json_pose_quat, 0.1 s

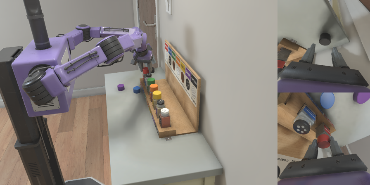R 519 202 106, 18 32 -93, -87 49 0, 40. L 578 397 60, 34 -39 -86, 76 66 0, 54. Base. Camera 340 -1089 660, 9 88 -47, 99 -13 -7
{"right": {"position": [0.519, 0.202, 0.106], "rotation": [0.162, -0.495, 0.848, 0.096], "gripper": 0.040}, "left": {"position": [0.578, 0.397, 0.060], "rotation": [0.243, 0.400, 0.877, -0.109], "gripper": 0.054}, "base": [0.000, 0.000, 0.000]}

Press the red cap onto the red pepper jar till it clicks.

{"right": {"position": [0.518, 0.202, 0.114], "rotation": [0.154, -0.497, 0.849, 0.093], "gripper": 0.000}, "left": {"position": [0.579, 0.397, 0.060]}}
